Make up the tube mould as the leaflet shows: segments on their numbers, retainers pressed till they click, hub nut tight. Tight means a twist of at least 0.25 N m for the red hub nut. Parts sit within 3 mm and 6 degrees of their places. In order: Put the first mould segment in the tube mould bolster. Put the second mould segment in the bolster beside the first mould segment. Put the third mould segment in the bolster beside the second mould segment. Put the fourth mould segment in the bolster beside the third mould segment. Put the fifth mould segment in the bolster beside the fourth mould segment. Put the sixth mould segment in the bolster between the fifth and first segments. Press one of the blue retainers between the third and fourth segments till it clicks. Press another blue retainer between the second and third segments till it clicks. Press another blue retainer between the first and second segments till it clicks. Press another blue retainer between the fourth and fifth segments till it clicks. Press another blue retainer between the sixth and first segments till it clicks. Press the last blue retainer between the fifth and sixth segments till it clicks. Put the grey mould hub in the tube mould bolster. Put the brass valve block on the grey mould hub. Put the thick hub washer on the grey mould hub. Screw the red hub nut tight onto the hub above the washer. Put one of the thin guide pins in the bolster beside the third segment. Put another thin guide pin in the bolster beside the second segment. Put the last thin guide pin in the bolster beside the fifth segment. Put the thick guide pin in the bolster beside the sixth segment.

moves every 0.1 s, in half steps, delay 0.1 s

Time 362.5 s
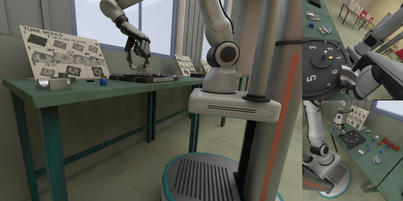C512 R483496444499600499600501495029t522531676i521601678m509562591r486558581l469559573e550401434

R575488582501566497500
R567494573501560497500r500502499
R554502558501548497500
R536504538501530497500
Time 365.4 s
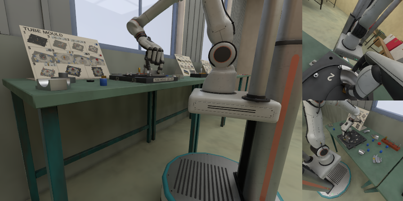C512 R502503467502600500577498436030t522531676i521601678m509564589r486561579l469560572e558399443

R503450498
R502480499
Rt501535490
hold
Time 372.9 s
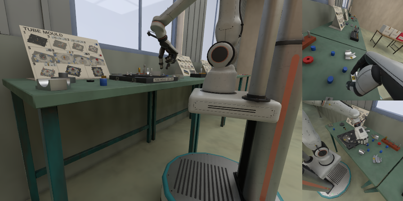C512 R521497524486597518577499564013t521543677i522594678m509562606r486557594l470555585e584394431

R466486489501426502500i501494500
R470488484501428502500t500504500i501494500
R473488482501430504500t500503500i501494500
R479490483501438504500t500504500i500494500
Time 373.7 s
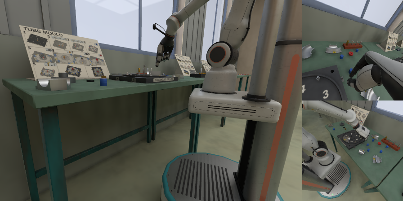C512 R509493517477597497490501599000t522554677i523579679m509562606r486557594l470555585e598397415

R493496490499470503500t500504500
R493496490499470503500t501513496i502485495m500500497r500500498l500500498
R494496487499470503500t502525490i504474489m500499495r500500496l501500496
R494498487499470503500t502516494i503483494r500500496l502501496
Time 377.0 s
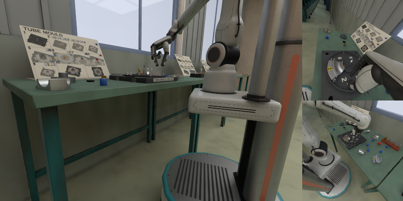C512 R514493492502598480401500487015t521541677i523592681m509562601r486559588l470556580e586394426

R598516586517542496500t500488499i499512498m499500502r500500503l500500502
R594526584518540495500r500500503
R585534578517538493500t501500500i500501499m500500501r500499502
R567544563514530493500r500499502
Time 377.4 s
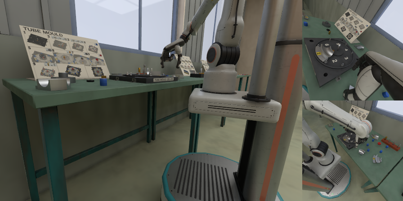C512 R533496511497600491402499519054t521514676i521618679m508562605r486558592l469555585e585395421

R548550542511520495500t500501500
R524532520508510494500
R508512504t500501500i500499500
R500500500
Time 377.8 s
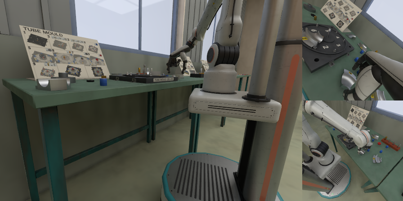C512 R544505521499600498406500535054t521515676i522618678m509562605r486557594l469555585e584395424

R500500500502500499500
hold
hold
R500512500500504500500t500505500i500495500
R499524503500506500500
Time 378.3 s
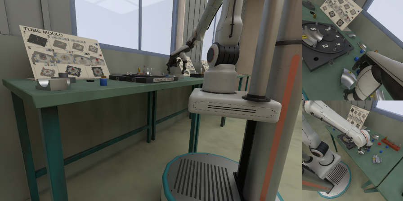C512 R544505522500600499406500535053t521515676i522617678m509562605r486557594l469555585e584395423

R499530503t500505500i500495500
R499528503t500504500i500495500
R500522500t500504500i500495500
R500514500t500504500i500495500
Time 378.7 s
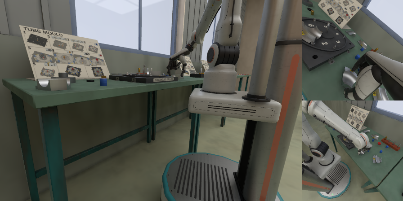C512 R544511522500600499407501537044t521521676i522611678m509562605r486557594l469555585e584394426

R502506499t500504500i500495500
Rt500504500i500495500
Rt500504500
Rt500504500i500494500
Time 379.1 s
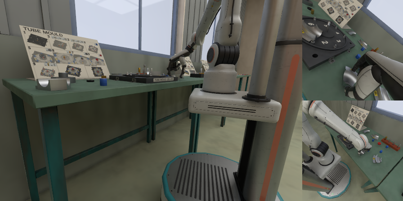C512 R544512522499600499407500537037t521526676i521607678m509562605r486557594l469555585e584394427

Rt500504500
Rt500499500i500494500
Ri500493499
hold
Ri500494500
Rt501512499i502488498m500500498r500500499l501500498
R502502499t501526495i503475494m500500495r500500496l501501496
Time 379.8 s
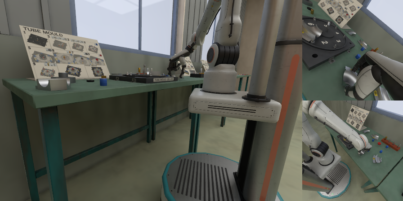C512 R544512522499600499407499537034t521526676i521602678m509562605r486557594l469555585e584394427

R499496498501502497500t503535491i505465489
R488472501499510498500m500500495r500500496l501501496
R476448504500518500500t503535491i505465489m500500496r500500496l501501496
R464444510502528499500m500500496r499500496
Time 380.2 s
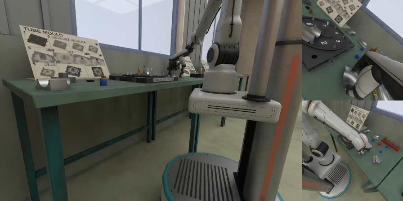C512 R543511522500600499409500541030t522530676i522600678m509562600r486557589l470556581e584395425

R456454511500534500500m500500496r499501496l500501497
R454464507501534502500m500500496r500501496l500501497
R458470507503534501500m500500496r500501496l500501497
R463478503503532501500m500500496r500501496l500501497
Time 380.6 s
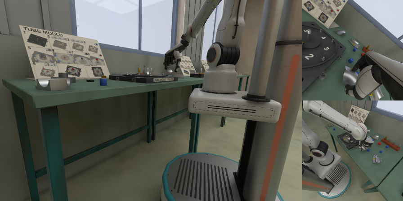C512 R535502524501600498420501561030t521530676i522600678m509562594r486558584l470558576e587395417

R468480503502530503500
R471482500502526503500m500502498r499502498l500501498
R471484500503524501500
R473486499503524501500
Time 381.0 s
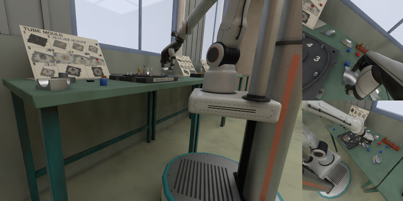C512 R527499525500600499437501577030t522530676i522600678m509562590r486559580l469559573e590396415

R476486500501524502500
R477488499501524502500
R476488497501526502500
R477490494500528500500
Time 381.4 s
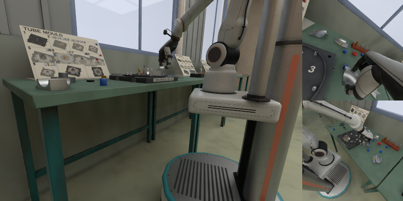C512 R522497525500600500452501588031t521530676i522600678m509564590r485560580l469560572e593396415

R476488493500530500500
R473488492500534500500
R470488489500538500500
R468490481500548500500
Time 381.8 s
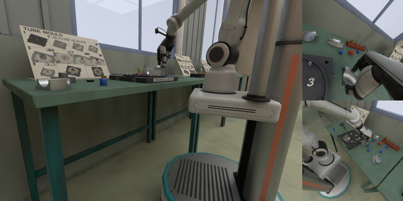C512 R517495523500600500474501596031t521530676i522600678m509564590r485560580l469560572e594396419

R466488475500556500500
R465488466500566500500
R468490457500570500500
R474494448497574499500
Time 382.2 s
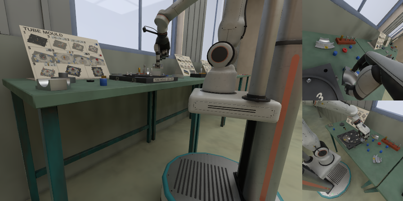C512 R509493518500600501516499599031t521530676i522600678m509564590r485560580l469560572e589395427

R481496440496574498500
R487498431496574498500
R495500421494574499500
R504506417494572499500
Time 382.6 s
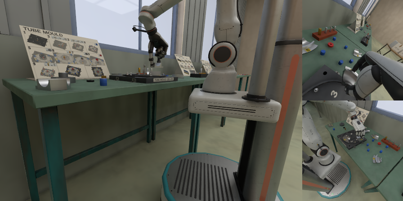C512 R505492506500600502566498575031t521530676i522600678m509564590r485560580l469560572e576395434

R508510417494568499500
R511520424494556499500
R512526443494542499500
R509518467494524499500
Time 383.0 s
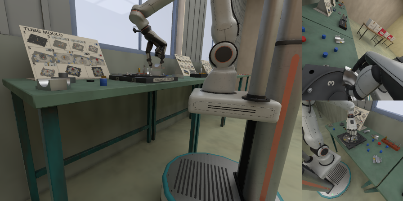C512 R506494489500600503594499535031t521530676i522600678m509564590r485560580l469560572e568396437

hold
R505498497494500499500
hold
R502496499497500499500
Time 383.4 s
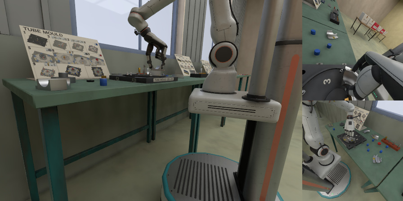C512 R507497485501600501597499525031t521530676i522600678m509564590r485560580l469560572e566396437

hold
hold
hold
R504496499497502499500
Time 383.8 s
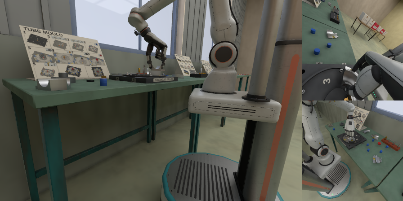C512 R507497484501600500597499525031t521530676i522600678m509564590r485560580l469560572e566396437

R506498498497504499500
R504508499t504535490m500500499r500501499
R502518499
R499522498
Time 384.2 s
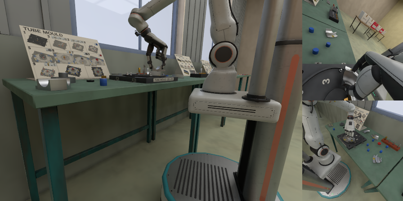C512 R507498484501600498597499523031t522530676i522600678m509564590r485560580l469560572e566396438

R496518498
R497516499
R500514500
R500510500
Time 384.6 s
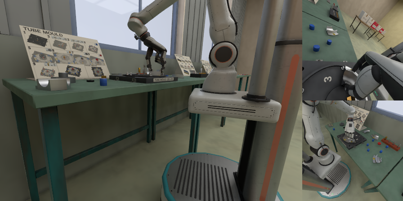C512 R506503484501600498597499523031t522530676i522601678m509564589r486561579l469560572e563397439

R502508499
R502504499
hold
hold
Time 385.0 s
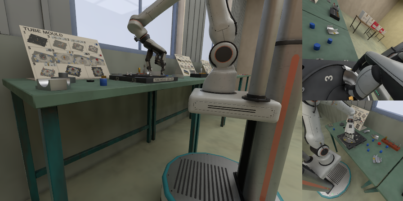C512 R506506484502600499597499523031t522530676i522600678m509564589r486561579l469560572e562397439

Rt502518496i502482496
R502496499t499500500i500499500
R502490499t500499500i500501500
R500478500t500499500i500502500
R499450503499496503500t500499500i500502500
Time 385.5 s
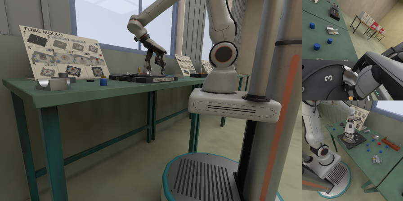C512 R506505484502600499597499523034t522528677i521602678m509564589r486561579l469560572e562397439

R493426507498486501500t500498500i500502500
R472426516500462500500t500493500i500507500m500499506r500500504l501498504
R452444528502438499500t500489500i500512500m500499508r500498505l500498504
R444462531502426499500t500490500i500511500m500499508r500497510l501497508
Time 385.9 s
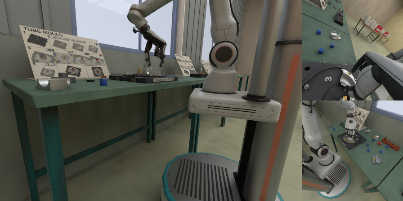C512 R503492486500600498593500537038t522525677i521606678m509563590r486561580l469559573e567396437

R442476532503424501500m500500509l500499505
R443486534503422501500t499498500m500499508r500500505l501500504
R442492535501422502500r500500503l501500502
R443496534502422503500m500500503r500500503l501500502
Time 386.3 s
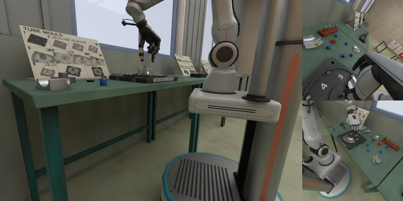C512 R491486493503600498559500581052t522516677i521617678m509562603r486558590l469557580e570395435

R443498534503422505500l500500502
R443500534503424505500r500499502l500500502
R443504534502424506500
R444506531502424506500l501499501
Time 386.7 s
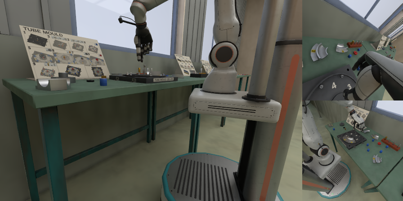C512 R478486500503600499504501600052t521516677i521617678m509562605r486557593l469556583e574395434

R445506533502424506500l501499501
R449508532502430506500
R456508528502440506500
R463506523502450506500
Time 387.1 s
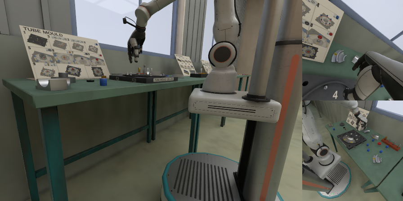C512 R465488507503600499450502586052t521516677i521617678m509562605r486557594l470555584e574395436

R465506524502454506500
R470506523501458504500
R473508521501462504500
R474508518501464504500
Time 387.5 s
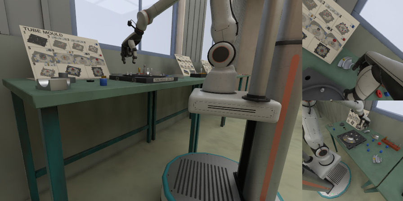C512 R457490512502600500422502563052t521516677i521617678m509562605r486557594l470555584e569396441

R474508518499464503500
R472510519499462503500
R470512520499458503500
R464514522499454503500
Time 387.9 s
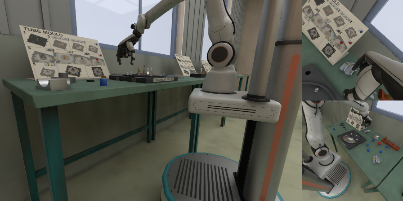C512 R451492516501600500408501538052t521516677i521617678m509562605r486557594l470555584e562398447

R461516524498448501500
R458520527498442501500
R454522529497440502500
R454526529497440502500
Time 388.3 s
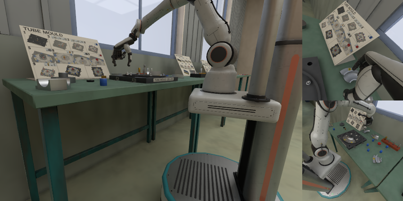C512 R442495521502600501400502500052t521516677i521617678m509562605r486557594l470555584e551405459

R456528528498442501500
R463532523498448501500
R469536519498458501500
R480532514498472501500
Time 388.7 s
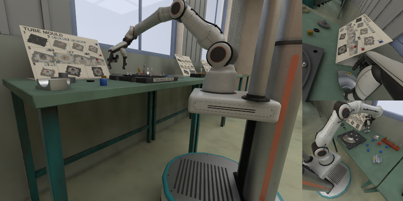C512 R432501526501600501410501457052t521516677i521617678m509562605r486557594l470555584e535423475

R492516506
R500502500498498501500
hold
hold
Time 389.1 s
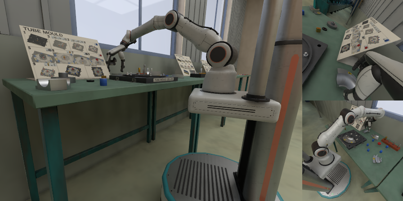C512 R430505528501600500416500446052t521516677i521617678m509562605r486557594l470555584e530432481

hold
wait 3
R502496499
hold
hold
